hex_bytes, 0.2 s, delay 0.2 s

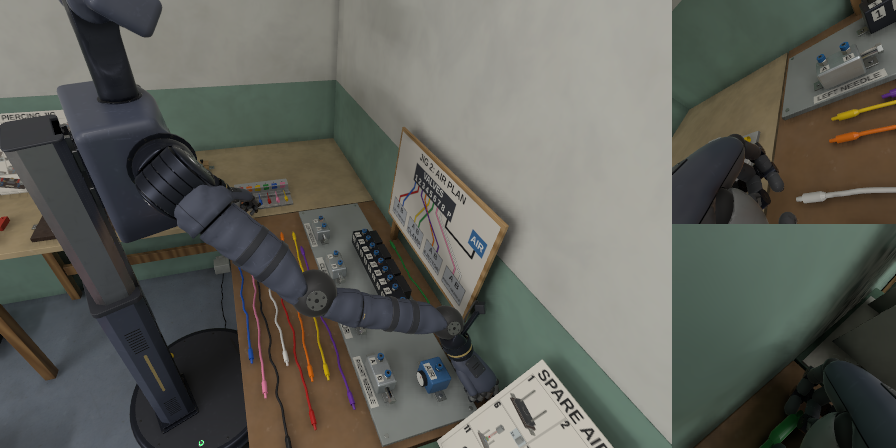R 380 847 426, 17 98 13, 60 0 -80, 16, tips 17 23 106, 17 66 108, 6 43 74, -10 40 66, -21 39 60. L -274 767 962, 7 100 3, -75 7 -65, 11, tips 18 -29 107, 17 -65 108, 7 -44 74, -10 -40 66, -21 -39 60. Base. Camera 843, 3 63 78, 100 -4 0

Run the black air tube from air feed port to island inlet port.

800800800800800800FFF8168B17BA82A76879F8008007E68008007F380A7FA7DB800800800800800800E3C800800800800800800800800800800800800800800800800800800
